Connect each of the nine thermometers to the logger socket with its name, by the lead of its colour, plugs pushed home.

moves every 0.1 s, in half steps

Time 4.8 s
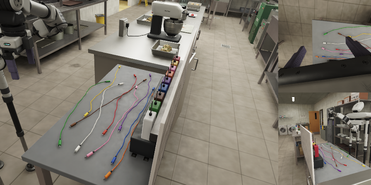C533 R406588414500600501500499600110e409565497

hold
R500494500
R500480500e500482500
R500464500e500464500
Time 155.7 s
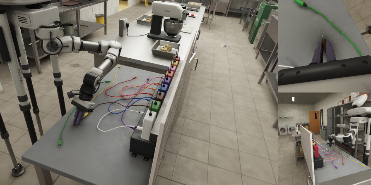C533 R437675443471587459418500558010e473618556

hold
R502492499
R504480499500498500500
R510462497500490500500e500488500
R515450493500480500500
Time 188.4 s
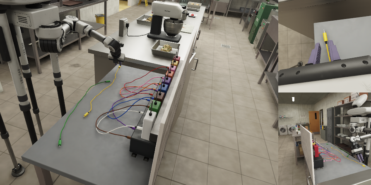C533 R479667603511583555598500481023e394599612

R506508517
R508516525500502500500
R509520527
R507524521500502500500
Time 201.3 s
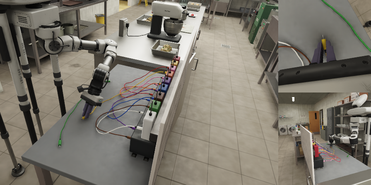C533 R446674456470587460419500559010e465621570

R503482501
R509468508500494500500
R517462513500488500500e490486520
R528464520500476500500e479488534
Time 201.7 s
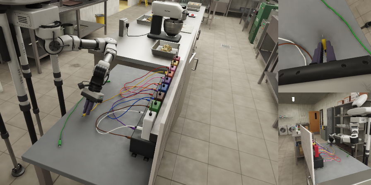C533 R447669457472587459417500556010e464618572

R537472524500466500500
R547480527500460500500
R549488528500460500500
R550492526500460500500
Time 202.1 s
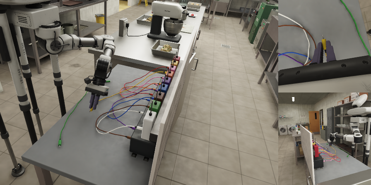C533 R456665462483587453406500534010e458616580

R552496525499460498500
R554498523499460498500
R554500523500460500500
R554500523500458500500
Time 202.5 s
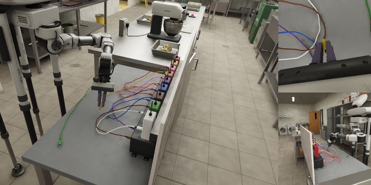C533 R466664467497587450400500506010e453615586

R554500523500458500500
R553500521499460498500
R554502518499460498500
R554502518502460499500
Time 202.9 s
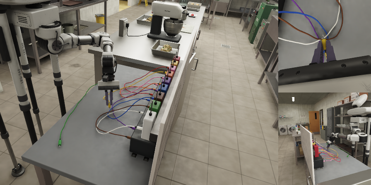C533 R477664471511586451402500478010e451615589

R554502518500458500500
R556502518500460500500
R556504518500460500500
R556502516502460499500
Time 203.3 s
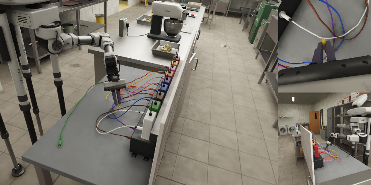C533 R487665474522587455411499455010e451615588

R555502514499458498500
R556502511499458498500
R556504511499460498500
R556504509502460499500
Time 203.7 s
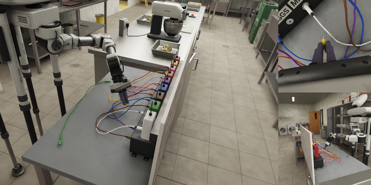C533 R500665477535587465430500429010e454617585

R555504507502460499500
R556504505500460500500
R556504505499460498500
R554504504499464498500
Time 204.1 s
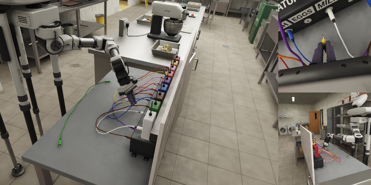C533 R511666478544587476452500412010e459618579

R552502504500468500500
R544502505500480500500
R532504502500490500500
R517504501
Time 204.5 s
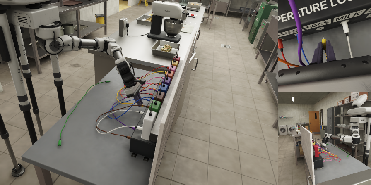C533 R519667479547587483466500406010e462618575

R506500500
hold
hold
hold
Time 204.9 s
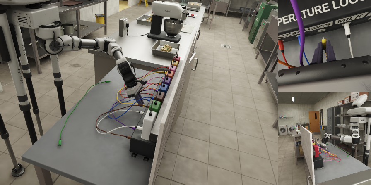C533 R521667479547587483467500406010e463618574

R506500498501498504500
R510500497502496506500
R511500496502498506500
R510500497
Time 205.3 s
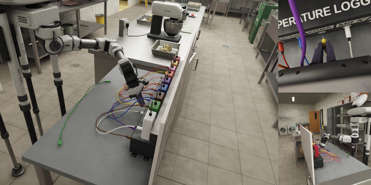C533 R522667478544588485468500405010e464618573

R510498497
R510500497
R510500497
R510500497
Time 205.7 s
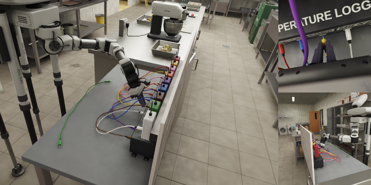C533 R524667478544589485468500405010e465618571

hold
hold
hold
R508502498
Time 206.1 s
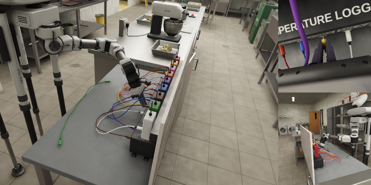C533 R525667477544588485468500405010e465617571

R513502496
R517502494
R517502494
R515502495
